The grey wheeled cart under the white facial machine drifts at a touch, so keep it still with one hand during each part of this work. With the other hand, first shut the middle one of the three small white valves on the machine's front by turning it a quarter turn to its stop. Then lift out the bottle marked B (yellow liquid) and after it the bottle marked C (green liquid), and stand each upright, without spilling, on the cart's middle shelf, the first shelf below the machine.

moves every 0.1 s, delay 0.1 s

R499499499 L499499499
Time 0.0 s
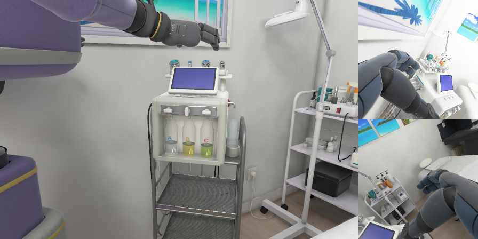C513 R512488419536538585592499462083t517489604i526592607m507592607e456469319 L408484465589534469464510407083t517511604i526408607m507408607e295482423

L500500500
L502503504500499501500
L507509511500497502500
L511515518500495502500
L514521523500493504500
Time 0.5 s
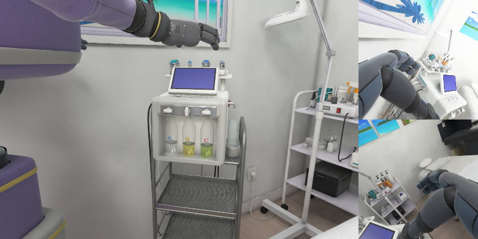C513 R512488419536539585592499462083t517489604i526592607m507592607e456469319 L411488470589536473468508406083t517511604i526408607m507408607e300483423

L517524525500492505500
L520527524500492506500
L521528521499493506500e534505502
L521527517498494506500e533502503
L519524513498495506500e532501500
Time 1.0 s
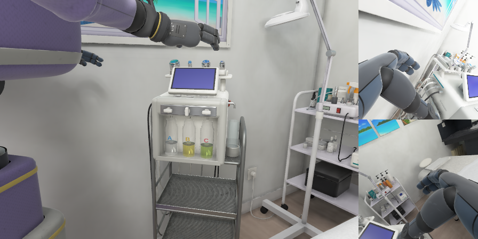C513 R512488419536539585592499462083t517489604i526592607m507592607e456469319 L422503483588545484480504402083t517511604i526408607m507408607e317486424

L517520508498496505500e528501498
L514515504498497504500
L508509502
L503503500500499501500
hold
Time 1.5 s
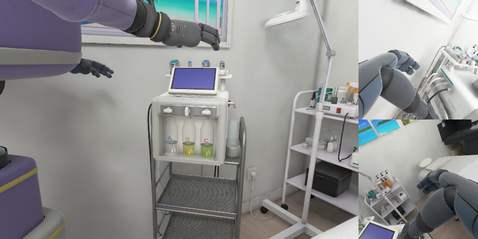C513 R512489419536539585592499462083t517489604i526592607m507592607e456469319 L429511486586550486484500401083t517511604i526408607m507408607e328486423

hold
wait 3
L498498499
hold
L498498499
hold
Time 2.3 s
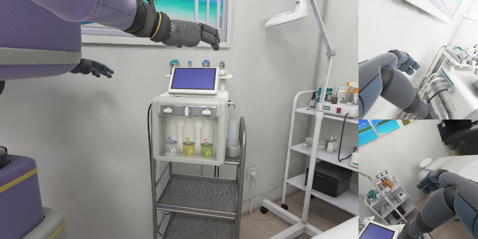C513 R512488419536539585592499462083t517489604i526592607m507592607e456469319 L429511486586550487485500401083t517511604i526408607m507408607e327486423

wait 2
R499497501501499500500
R499493504501496499500e514494497
R498490507502493499500e525488494
R496489509503491500500e530485494
R494489509503490500500e530485495
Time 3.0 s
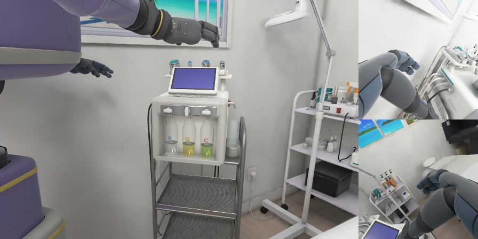C513 R512486422531537588594499467083t517489604i526592607m507592607e462467318 L429511486586550487485500401083t517511604i526408607m507408607e327486423

R494490508502491500500e525486496 L499499499
R495494505501495501500e516491499
R497496501500498500500e507496500
R498498499
hold
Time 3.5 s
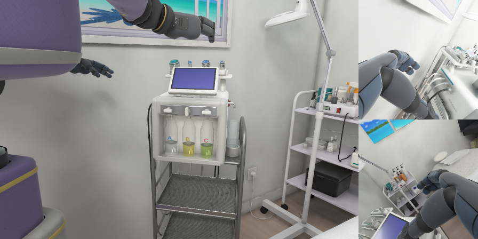C513 R510483425520534592598500479083t517489604i526592607m507592607e472461316 L429511485586550487485500401083t517511604i526408607m507408607e327487423

hold
hold
hold
R498497499
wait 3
R499500499 L499500499
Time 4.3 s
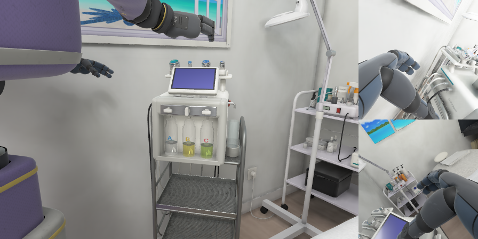C513 R509482425520534592598500479083t517489604i526592607m507592607e472461316 L429511485586550487485500401083t517511604i526408607m507408607e327487423

R499502499e501502500 L499502499e500503500
R498506499e502506500 L499506499e501508498
R498510499e502510500 L499510499e502513497
R499513499e502513500 L499514499e502517497
R499516499e502516500 L499516500e502520497
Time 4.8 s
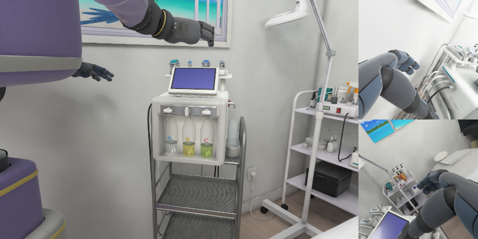C513 R509487425520534592598500479083t517489604i526592607m507592607e473465316 L429516485586550487485500401083t517511604i526408607m507408607e328492422

R499520499e501519500 L498520500e502522497
R499523499e500520501 L499523499e502522498
R498525499e499520501 L499525499e502521499
R498521500e500519501 L499521499e502520499
R499518500e501518501 L499518499e502520498
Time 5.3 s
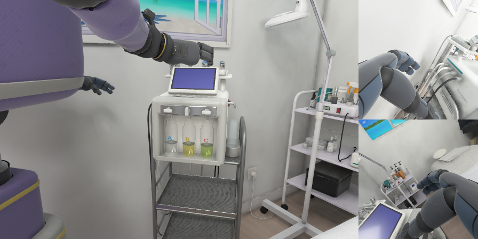C513 R509499425520534592598500479083t517489604i526592607m507592607e473474316 L429528485586550487484500401083t517511604i526408607m507408607e329501421

R499518499e501517500 L499518499e502521498
R499519499e500518500 L499519499e501521499
R499517499e500518500 L499518500e501521499
R499518499e500518500 L499519500e501521499
R499520499e500518501 L499520499e501521499
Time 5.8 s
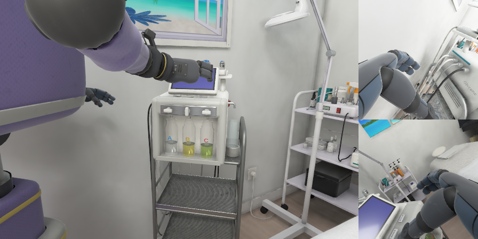C513 R509511425520534592598500479083t517489604i526592607m507592607e473486317 L429540485586550487485500401083t517511604i526408607m507408607e330515420

R499519499e500518501 L499519499e501521499
R499518499e500517500 L499518499e501521499
R499517500e500517501 L499517499e501521499
R498519500e500518501 L499519499e501521499
R498519499500500501500e500517501 L499520499500500500500e501521499
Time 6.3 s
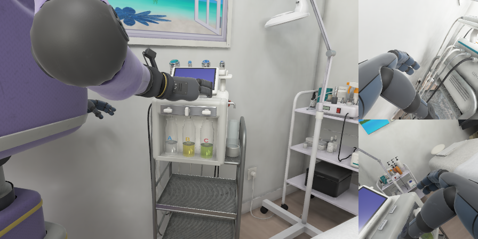C513 R509523425520534592598500479083t517489604i526592607m507592607e473496317 L429552485586550486484500401083t517511604i526408607m507408607e330527420

R499518499e499516500 L499518499e501521499
R499517499e499516500 L499517499e501521498
R499519499e499517501 L499519500e502521499
R499519499e500517501 L499519500e501521499
R499519499e500517501 L499519499e501521499
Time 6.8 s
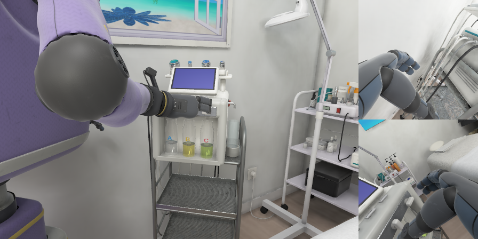C513 R509534425519535592598501479083t517489604i526592607m507592607e473505317 L429563485586550486485500401083t517511604i526408607m507408607e331539419

R499519500e499517502 L499520499e501521499
R499518500e499516501 L499518499e501521499
R499518499e499516501 L499518499e501521499
R499518499e499515501 L499518500e501521499
R499519499e498516502 L499519500e502521500
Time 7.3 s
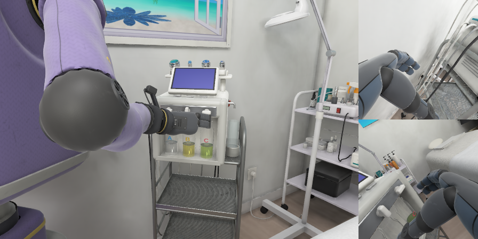C513 R509545425519535592598500479083t517489604i526592607m507592607e472514318 L429574485586550486484500401083t517511604i526408607m507408607e331550418

R499518499e498516502 L499518499e501521499
R499518499e498516502 L499519499e501521499
R499518500e499516502 L499518499e502521499
R499518500e499516502 L499519499e502521499
R499518499e498515502 L500518500e502520499
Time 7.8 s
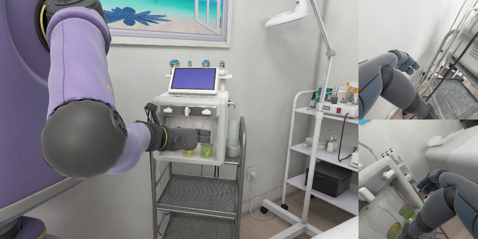C513 R509556425519535592598501479083t517489604i526592607m507592607e471522319 L429585485585550486485500401083t517511604i526408607m507408607e332562417

R499517499e498514502 L500517500e502520499
R499514499e499512502 L499513499e502520498
R499510499e499510501 L499509499e502518497
R499505499e499507501 L499505500e503511498
R499502499e500503501 L499502499e502504499
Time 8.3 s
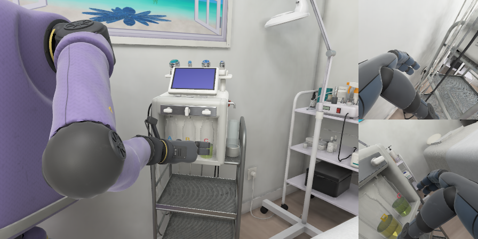C513 R509564425519535592598501479083t517489604i526592607m507592607e470528319 L429592486586550487485500401083t517511604i526408607m507408607e333572416

Re500501501 Le501500500
hold
hold
hold
R499498499501500499500t500501500i500499500m500499500 L501500499500501500500t500499500i500501500m500501500
R498495500504500498500t500511501i500488500m500488500 L508502496500503500500t500489501i500512500m500512500e499501509
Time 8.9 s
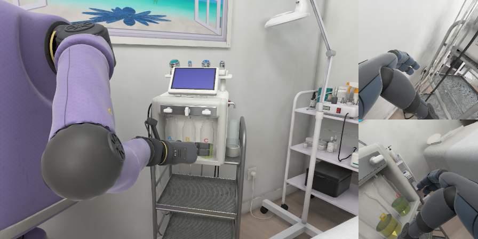C513 R509564425519534592598500479083t517489604i526592607m507592607e469528319 L429592485586550486484500401083t517511604i526408607m507408607e333572416

R498491501508500498500 L516504491500505500500e500501515
R497487501513500497500t500515501i500489500m500489500 L526506486500508499500i500511500m500511500e503499523
R495483501517500496500t500513500i500489500m500489500 L535508481500511499500t500494500i500504500m500504500e508497531
R494482502518500496500t500513500i500488500m500488500 L540509479500512499500t500497500i500500499m500499500e512494537
R495483502517500496500t500512500i500488500m500488500 L541510479500512499500t500490501i500505500m500503500e517491539
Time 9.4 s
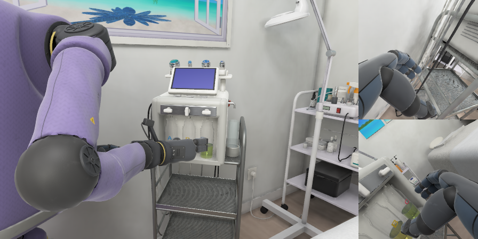C513 R508557426521512597598500479052t517508606i526575607m507575607e458534320 L443596478583549474470500405062t517498605i526421607m507421607e337571430

R495482503518500496500t500502500i500499500m500499500 L540509480500512499500t500498500i500503500e522487542
R494481503519500496500t501512498i500493498m500497499 L538508481500512500500t500491500i500506500e526483542
R494482502519500496500t500502500i500495500m500495500 L530507485500510500500t500502500i500501500e525483534
R495482502518500496500t500502500i500495500m500495500 L520504490499506500500e520485523
R496485502514500497500t500505500i500495500m500498500 L509501495499503500500
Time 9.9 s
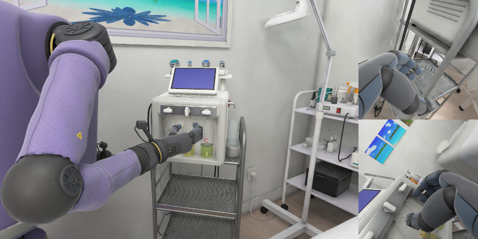C513 R505548428521481596598500479031t517519605i526566606m507566606e454539323 L462601468577549458452501412051t517491606i526425607m507425607e347564446

R496490501510500498500t501517496i500489497m500494499 L502499497
R497494500t500498500i500499500m500499500
hold
Rt499490502i500504501m500504501
hold
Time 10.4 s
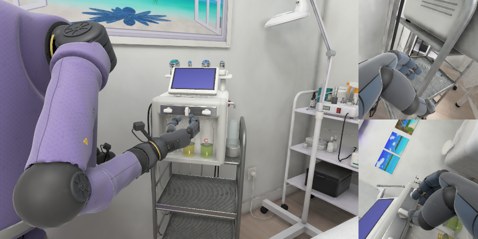C513 R504543428520465592598500479026t517520605i526562606m507562606e456542326 L464602467576548456450500414055t517495606i526424607m507424607e350562449

L500498500t500495500i500506500m500506500
L502497500501501500500t500499500i500502500m500501500
L506496500502502501500t500491499i500507499m500503499
L511495500502504502500t500492500i500505500m500505500
L515493501502505503500t500496500
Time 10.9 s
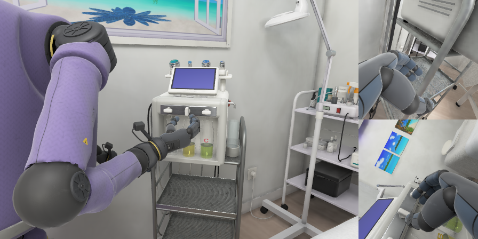C513 R504543428520466592598500479030t517517606i526563607m507563607e456542326 L467601467574550455448500415045t517490606i526429606m507429606e351561450

L516493502502505503500t500497500i500505500m500505500
L515493501502505503500t500494499i500505499m500502499
L510494501502504503500t501484497i500511497m500506499
L506496500502503502500t501482496i500512497m500506499
L503497500t500500501i500503501m500503501
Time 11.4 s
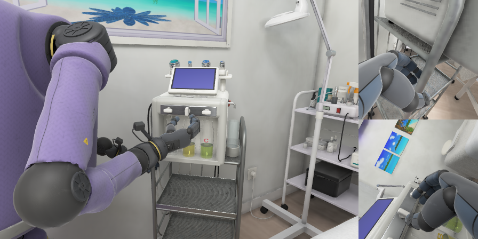C513 R504543428520466592598500479030t517517606i526563607m507563607e456542326 L474599468566556450440501420018t518474603i526440605m507440605e362550459

Lt499503502i500502501m500502501
Lt499508502i500502501m500502501
L499498499i500504501m500504501
Li500504500m500504500
Li500505500m500505500
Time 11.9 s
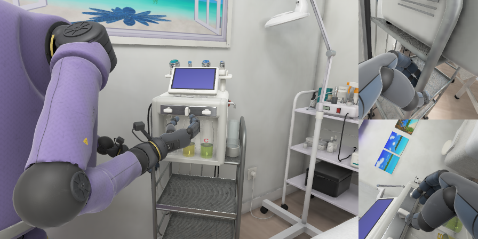C513 R504543428520466592598500479030t517517606i526563607m507563607e456542326 L475598468566556450440501420020t516480605i526445607m507445607e363549460

Li500505500m500499500
Li500505500m500499500
Li500506500
hold
hold
Li500507499
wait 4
Lt501494499i500505498m500503498
Lt501485497i500511496m500507498
Lt502478493i500516492m500510496
Lt502480493i500517492m500510496
R499498501t500506500i500495500m500495500 Lt502481493i500518492m500511496
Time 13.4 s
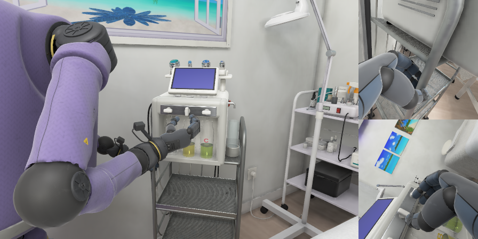C513 R504543428520466592598500479030t517517606i526563607m507563607e456542326 L475598468566556451440501420009t517472604i526447606m507447606e363549460

R500497504
R501495508t500503500i500499500m500499500 Lm500510496
R502493513t501508498i500496498m500498499
R502492516t500503499i500497499
R502492516t500508498i500493498m500496499e506514514
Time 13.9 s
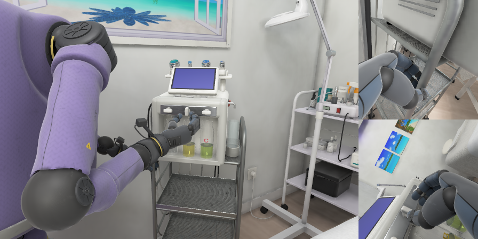C513 R506541434520466592598500479016t517526605i526558606m507558606e456547330 L475598468566556451440501420009t517472604i526447607m507447607e363549460

R502494513t501511497i500491497m500496499e506511511
R501496507t501511497m500496499e503508508
R500497503t500494502i500499502m500499502e501505505
R501497502t500496501i500503502m500504502e501503504
Rt500504499i500499500m500501501e501502502
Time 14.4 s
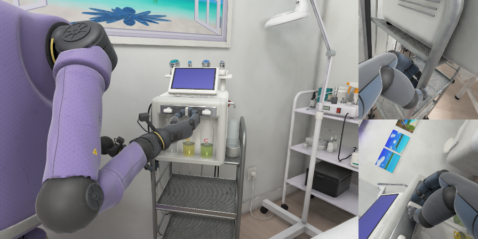C513 R507539439520466592598500479012t517526605i526554606m507554606e457551334 L475598468566556451440501420009t517472604i526447607m507447607e363549460

R499499500t501515496i500491497m500496499
Rt501516495i500489496m500494498
hold
R499498498500500498500t501514495i500491496m500496499
R499498499499499494500
